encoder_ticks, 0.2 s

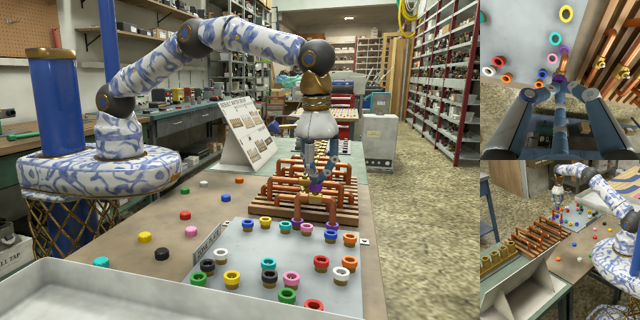R joints 7 56 -14 52 16 72 -94, 672 -124 119, 4 5 -100, 26 96 6, 0, tips 0 -7 147, 7 4 147, -6 4 148. Torso joints 591. Base. Camera 734 -857 338, -30 92 -24, 95 31 -1
2126,2680,1891,2641,2227,2870,974,0,0,-7,147,7,4,147,-6,4,148,591,0,0,2048

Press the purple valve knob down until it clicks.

2124,2686,1892,2642,2227,2862,976,0,0,1,143,-3,-1,141,6,-3,140,591,0,0,2048
